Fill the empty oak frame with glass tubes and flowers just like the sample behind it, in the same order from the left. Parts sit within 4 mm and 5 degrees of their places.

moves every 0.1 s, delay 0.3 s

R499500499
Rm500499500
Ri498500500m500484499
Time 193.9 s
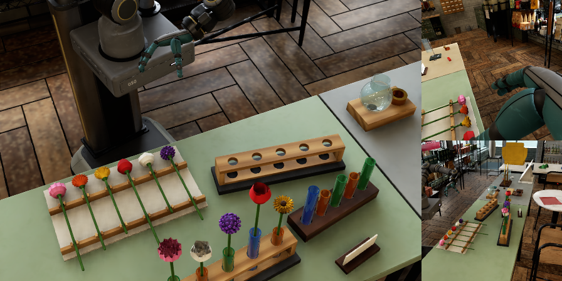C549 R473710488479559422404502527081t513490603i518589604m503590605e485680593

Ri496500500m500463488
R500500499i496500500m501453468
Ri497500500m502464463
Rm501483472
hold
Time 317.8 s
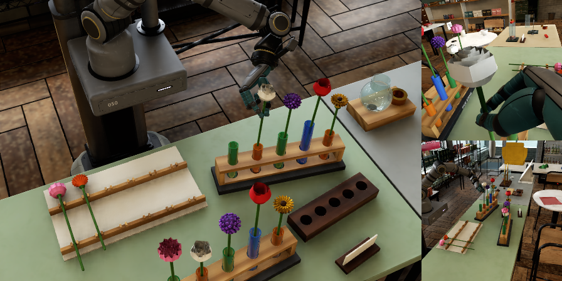C549 R533717458532562428408501460000t513531604i514544605m506537556e470662515

hold
hold
hold
R500508500
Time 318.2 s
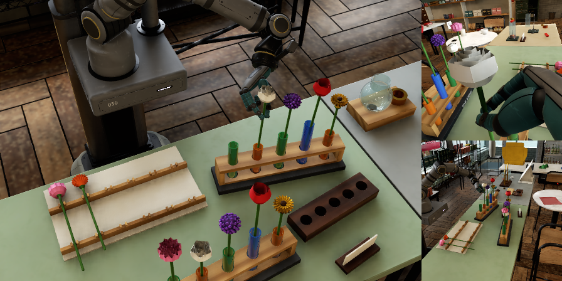C549 R533718458532562428408501460000t513531604i514544605m506537556e470662515

R500518500
R501528500
R500532500500500501500
R500535500e513514498
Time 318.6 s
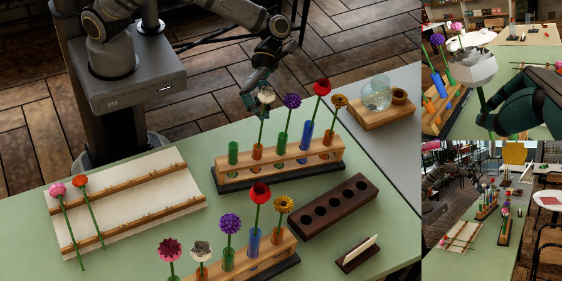C549 R534721458532562428408501460000t513531604i514544605m506537556e471663515

R499535500
R499531500
R499524499
R499517499
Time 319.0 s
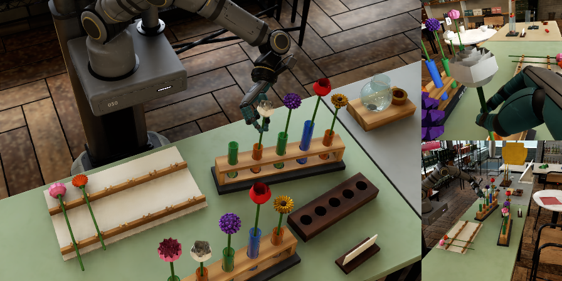C549 R534731458531562428408500460000t513531604i514544605m506537556e474666513

R499510499
R499506500
R499503500
R500502500
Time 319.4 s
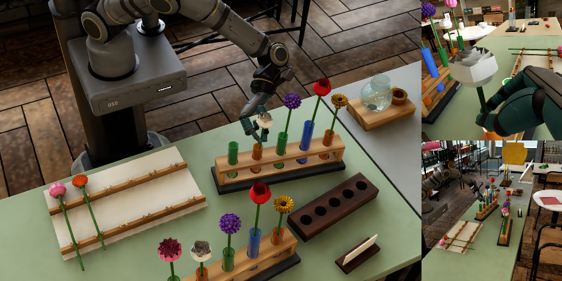C549 R534740458531562428408500460000t513531604i514544605m506537556e477671513

R499501499
R499501499
hold
hold
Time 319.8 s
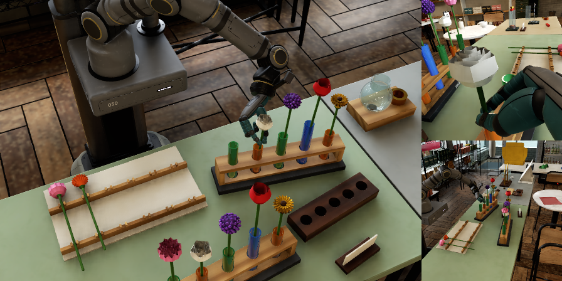C549 R534742458531562428408500460000t513531604i514544605m506537556e478671512

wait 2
Rt500503499i500498499
Rt499500500i500500501
Rt500499500i500501500
Rt500498500i500501500
Rt500497500i500502499
Rt500497500i499503500
Rt500495500i499508500m500500502
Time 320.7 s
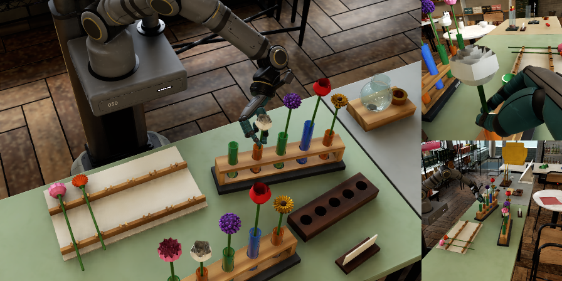C549 R534742458531562428408500460000t513531604i514545606m506537556e478672512

hold
hold
Rm500500502
hold
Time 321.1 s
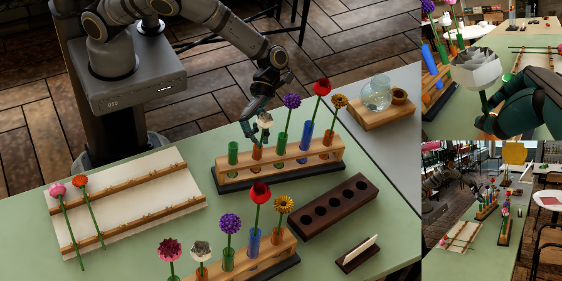C549 R534742458531562428408500460003t513527604i513548605m506537557e478672512

Ri500501500
Rm499500502
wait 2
R496493507m500500501
R492486514m500500501
R489483515500499501500m500500501
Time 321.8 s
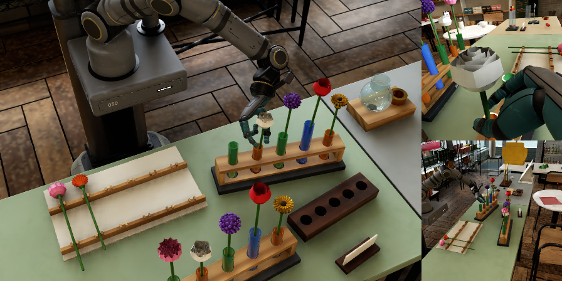C549 R534742458531562428408500460008t513525604i513554605m505537561e478672512

R487484509499496503500
R485489499498492508500
R483491492496488512500
R481494486495486515500
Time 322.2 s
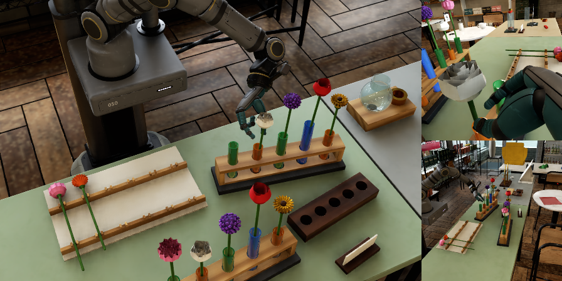C549 R531738462531563428409499459008t513525604i513554605m505537562e476668514

R480494483495484516500
R480495482494482517500
R479495482494482518500
R478496483494482518500
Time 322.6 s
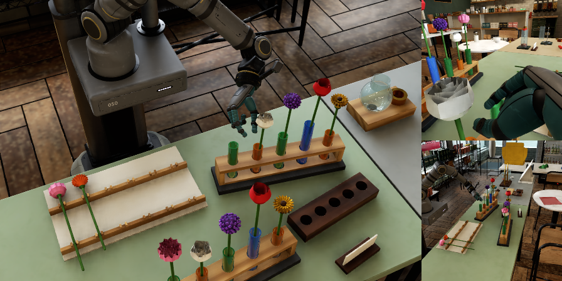C549 R525735460533564430417484447008t513525604i513554605m505537562e471663516

R478497484495482517500
R478498484495482517500
R478498484494482517500
R478498484494482518500
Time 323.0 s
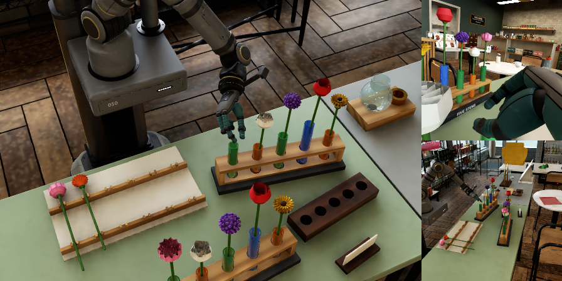C549 R517733453534567434440461430008t513525604i513554605m505537562e464657517

R477499484494482518500
R476500484494482518500
R474501484494482517500
R468503483494482517500
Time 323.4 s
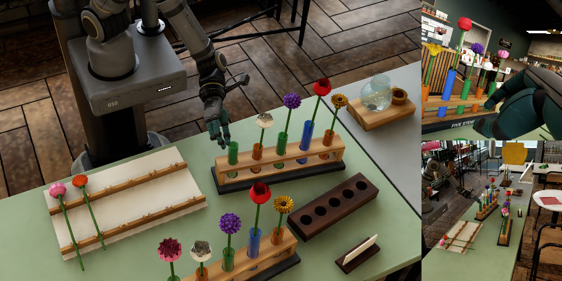C549 R511733448533569436463447424008t513525604i513554605m505537562e459654518

R462505481494482517500
R457508481494482518500
R456511482495482518500
R456514484495482518500
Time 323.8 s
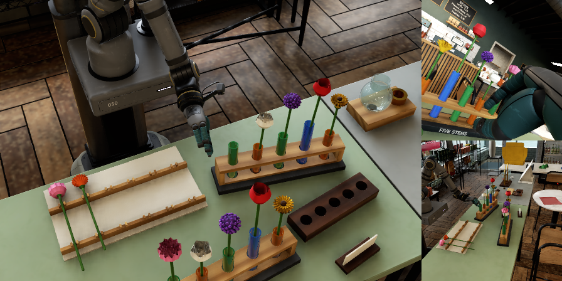C549 R500733442532572438494436423008t513525604i513554605m505537562e453651518

R457516486495481517500
R457517488494481517500
R457518490494481517500
R457518492494481518500
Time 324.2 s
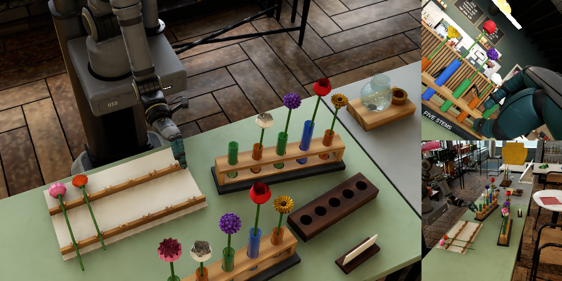C549 R484738436529574440525433430008t513525604i513554605m505537562e447651515

R456517493494481518500
R455517494495482518500
R455516495495482518500
R457515496495482518500
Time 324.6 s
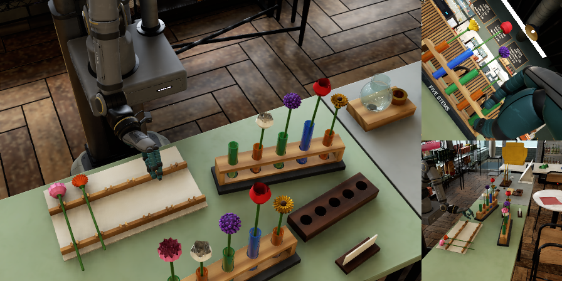C549 R469744433526576441554437444008t513525604i513554605m505537562e442653508

R459514496494481518500
R463512497494481518500
R467510498494482518500
R470508499495482517500
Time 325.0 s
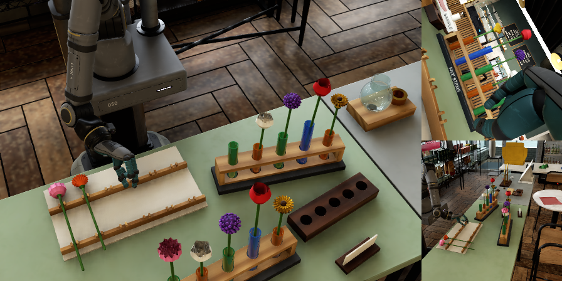C549 R453750431522578441577449462008t513525604i513554605m505537562e438657501

R471508499495482518500
R471508499495482518500
R471508499494482518500
R470507499494482517500
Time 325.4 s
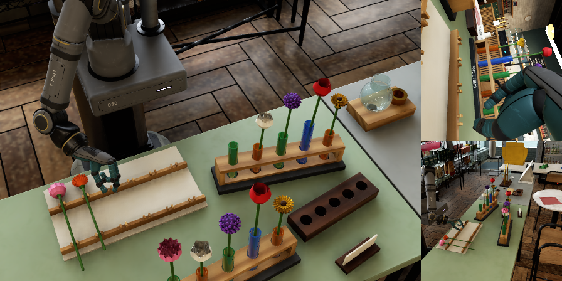C549 R439754431519578440594469488008t513525604i513554605m505537562e434661496

R470507499494482517500
R470507500494482518500
R471507500494482518500
R471507500495483518500
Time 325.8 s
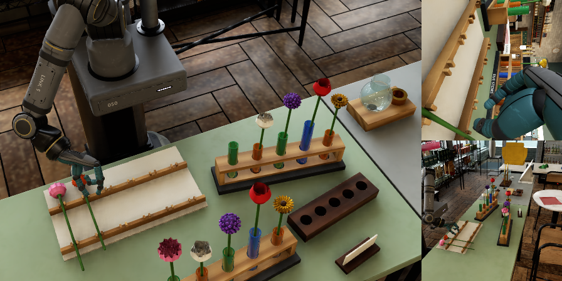C549 R430756431516577438599487509008t513525604i513554605m505537562e433663493

R472506500495484517500
R476505500495486515500
R480504500496488512500
R487503500498492508500
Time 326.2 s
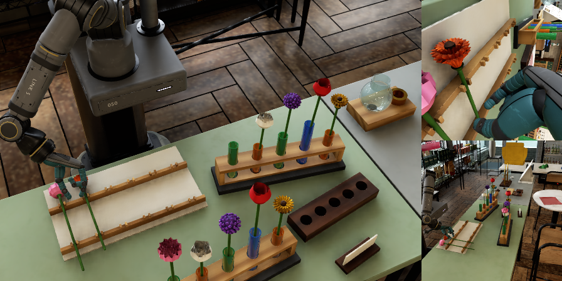C549 R419759431513576436595510531008t513525604i513554605m505537562e431666491

R492502500499495505500
R496501500
hold
hold
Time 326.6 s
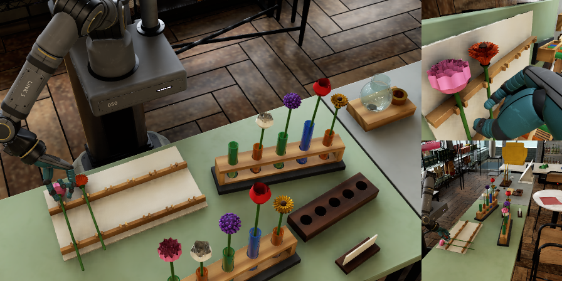C549 R412760431511575435587524543008t513525604i513554605m505537562e431668489

hold
hold
hold
R501500500
R501500501
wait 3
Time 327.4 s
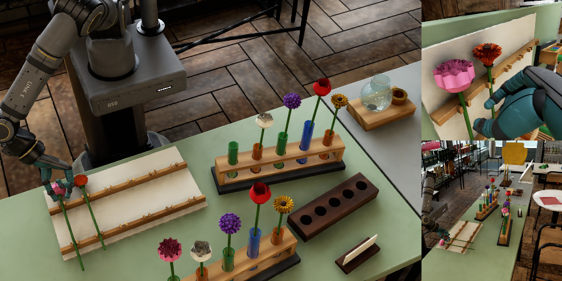C549 R412760431511575434586526544008t513525604i513554605m505537562e431668489

R502506495
R503512489
R503517485
R503517484
R503514487
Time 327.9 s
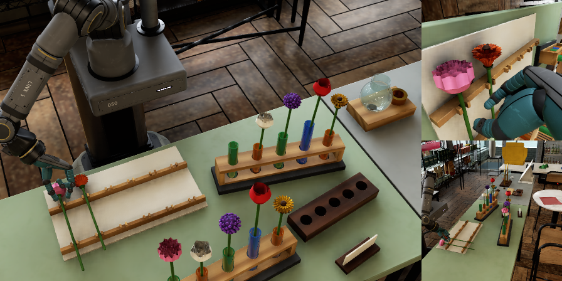C549 R412762430511575434586526544008t513525604i513554605m505537562e431669488

R502510490
R501506495
hold
hold
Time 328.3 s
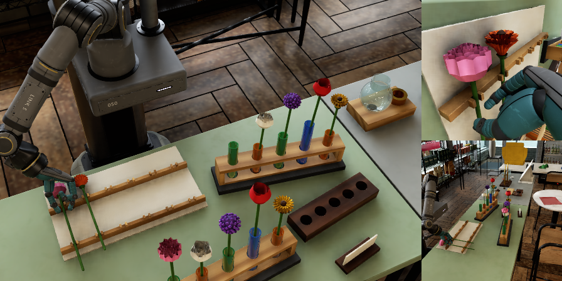C549 R413767425511575435586525544008t513525604i513554605m505537562e430674485

Rt500502500i500498500
Rt500504500i500495500
hold
Rt500504500i501495500
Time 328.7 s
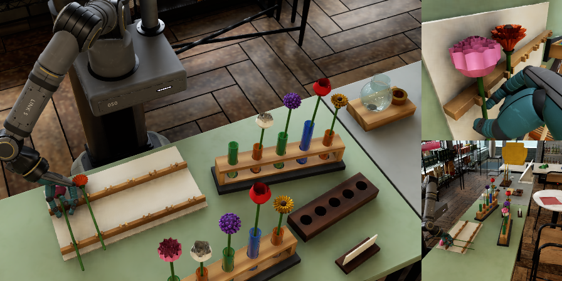C549 R413768424511575435586526544008t513525604i513554605m505537562e430675484

Rt500503500i501495500
Rt500503500i501495500
Rt499503500i500495500
Rt500501500
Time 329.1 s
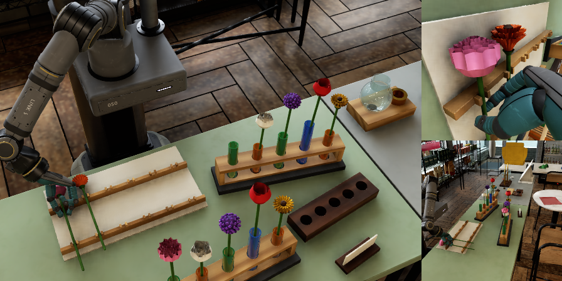C549 R413768424511575434586526544001t513529604i514549605m505537562e430675484

Rt500503499i500495498m500500499
Rt501504499i501496498m500500498
Rt501507498i501494498m500500497
Ri501495499
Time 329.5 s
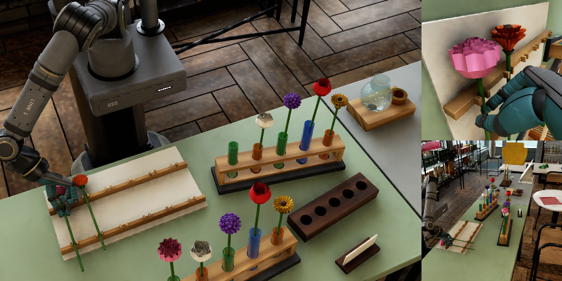C549 R413768424511575434586526544000t513530605i514545606m505537562e430675484

Rm500500497
Rt500505499i501494498
hold
hold
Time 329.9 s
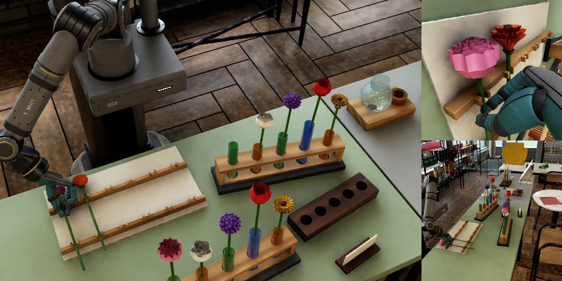C549 R413768424511575434586526544000t513531604i514545606m505537559e430675484

R500489500
R502478500
R508470500501503497500
R515469500502507493500
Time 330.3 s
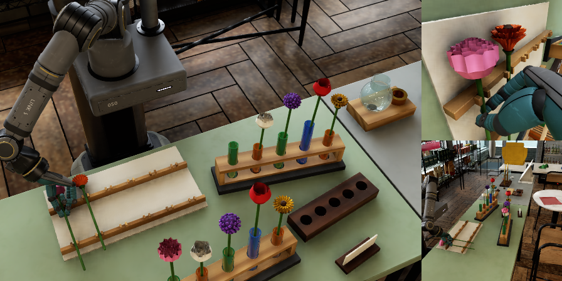C549 R413768424511575434586526544000t513531605i514545606m505537557e430675484

R524471500503512488500
R530473501504515485500
R535474501505517483500
R536474501506517483500
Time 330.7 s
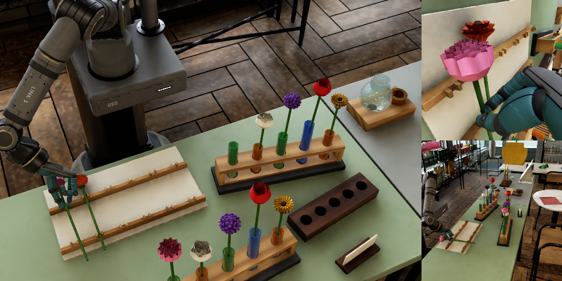C549 R417758424511575435590521539000t512531605i514545606m505537557e431670488

R537475501506517482500
R537475501505518482500
R537475501505518482500
R537474501505518483500
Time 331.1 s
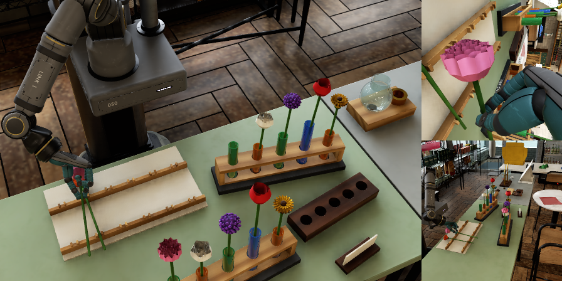C549 R429749425513576437598500520000t512531605i514545606m505537557e434663494

R536475501506517483500t502506498
R536475501505518482500
R536475501505518482500
R536475501505518482500
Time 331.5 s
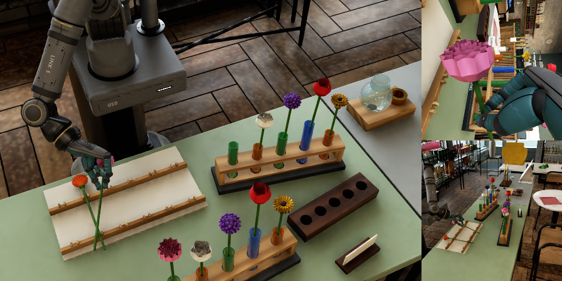C549 R442740425516577438597478497000t512531605i514545606m505537557e436656502

R534476501505517483500
R531478501505517482500
R527481501505518482500
R525482501505518482500
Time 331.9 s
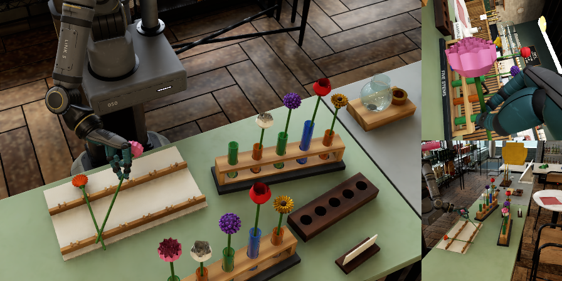C549 R456731425519577439587458474000t513531604i514545606m505537557e437651511

R525483501505518483500
R524483501505518483500
R524483501505518483500
R523484501505518483500
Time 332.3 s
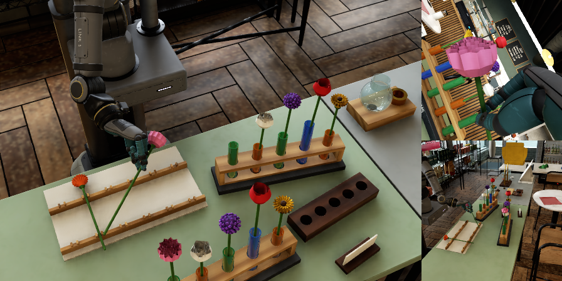C549 R466724426523576440568443454000t513531604i514545606m505537557e437648519

R522485502505517483500
R520486504505516484500
R520486507505516484500
R520485509505517484500
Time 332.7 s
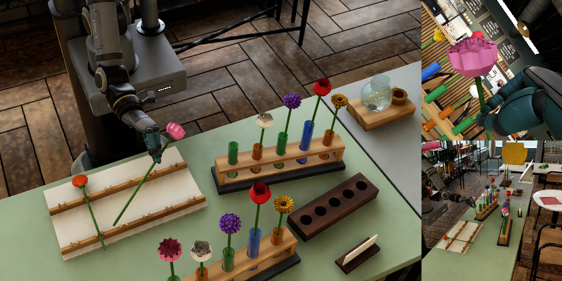C549 R475717426526575439539434436000t513531604i514545606m505537557e438646526

R521486512505518483500
R521486513505518482500
R520486514505518482500
R520486514506519482500
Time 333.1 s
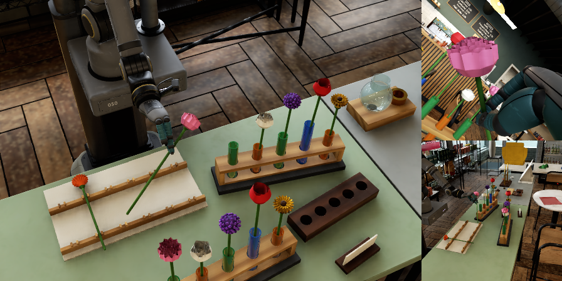C549 R482713429528573438515433427000t513531604i514545606m505537557e438645529

R520486515506519482500
R521486516506519482500
R521486516506518483500
R521486516506518483500
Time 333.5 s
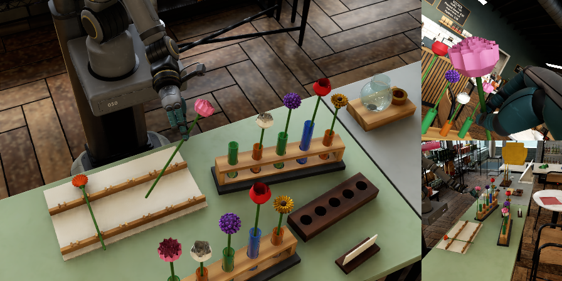C549 R491707435530571436480439423000t513531604i514545606m505537557e438645533

R521487516506518483500
R521487517505519482500
R520487517505519482500
R520486517505518482500
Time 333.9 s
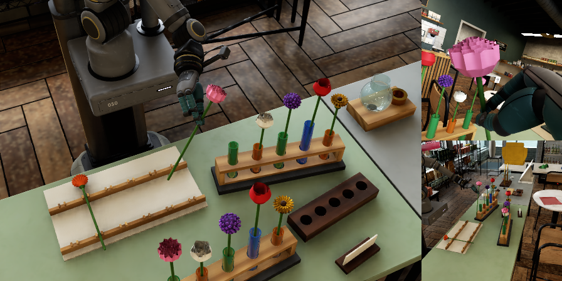C549 R499702441530568434451452427000t513531604i514545606m505537557e441645533

R521486516506518482500
R521486516506518483500
R521487516506518483500
R519488516505517484500
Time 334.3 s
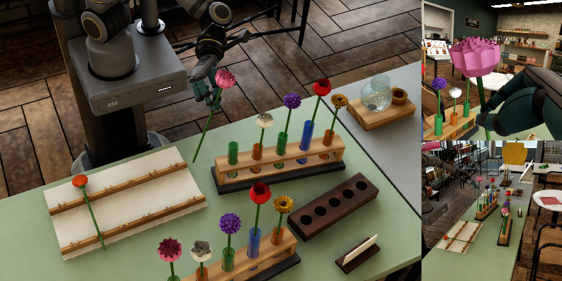C549 R505697446530566431429467437000t513531604i514545606m505537557e445646532

R516491514504514486500
R513496511503511489500
R509503507
R505509504
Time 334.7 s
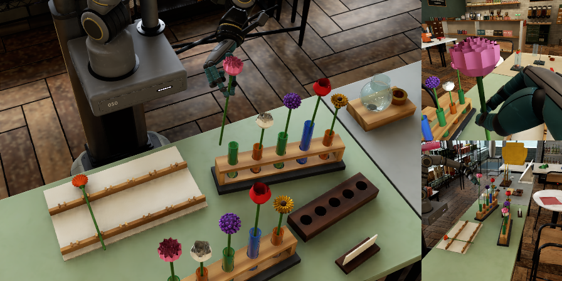C549 R513693452528565429412488453000t513531604i514545606m505537557e451648529

R502509501
Rt500505499
hold
hold
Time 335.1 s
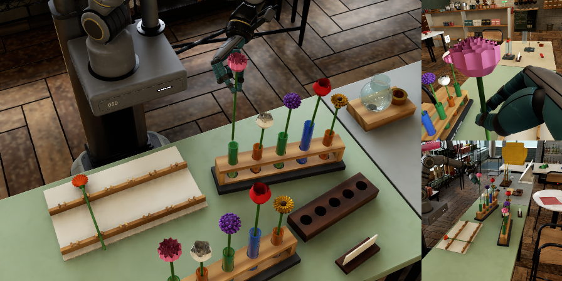C549 R516694455528564428409495460000t513531604i514545606m505537557e455649528

hold
hold
hold
R498499499
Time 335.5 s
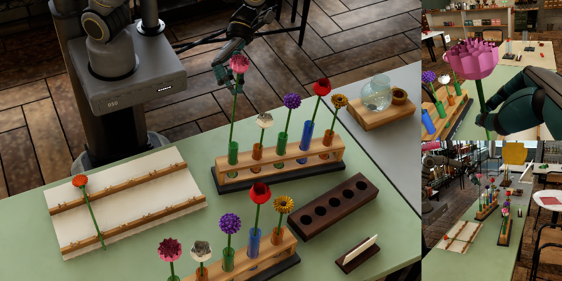C549 R516695455528564428409495460000t513531605i514545606m505537557e456650528

hold
hold
hold
hold
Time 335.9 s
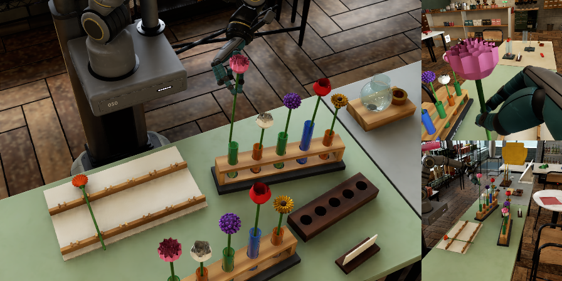C549 R516695455528564428409495460000t513531605i514545606m505537557e456650528

R501502498501500499500
R502503497
R503505496502501498500
R503505497
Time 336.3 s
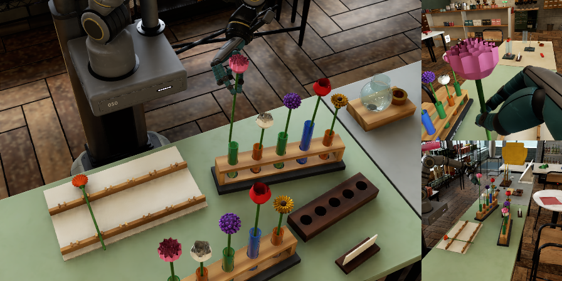C549 R516695455528564428409495460000t513531605i514545606m505537557e455649528

R502505498
R501504499
R500504499
R499504499e501500504
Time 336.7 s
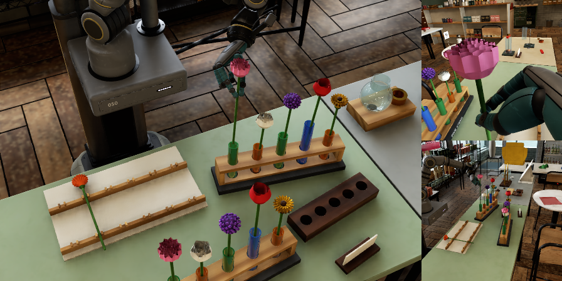C549 R517697454529565429408497460000t513531605i514545606m505537557e457650527

hold
hold
hold
hold
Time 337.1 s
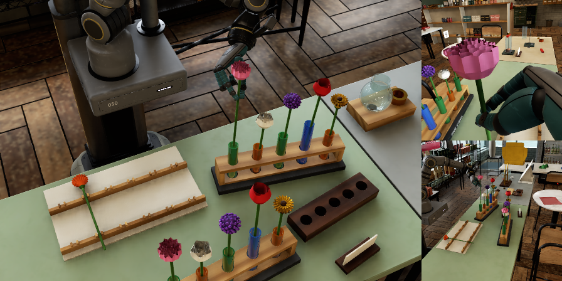C549 R518698454529565429408497460000t513531605i514545606m505537557e458650528

R500508500
R500518500
R501528500
R501532500
